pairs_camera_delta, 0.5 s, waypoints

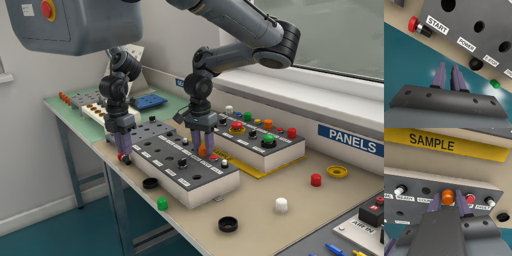R 37 66 1210, 9 92 38, 79 16 -59, 38. L -219 70 1230, 10 92 37, 79 16 -59, 18. Base. Camera 601, -10 -92 -37

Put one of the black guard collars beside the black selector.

R: position x=-1 y=-21 z=-25 rotation rx=+0.0 ry=-0.2 rz=+0.0 grip=+27 | L: position x=+1 y=+0 z=+0 | base forward=+0 left=+0 turn_left=+0.0
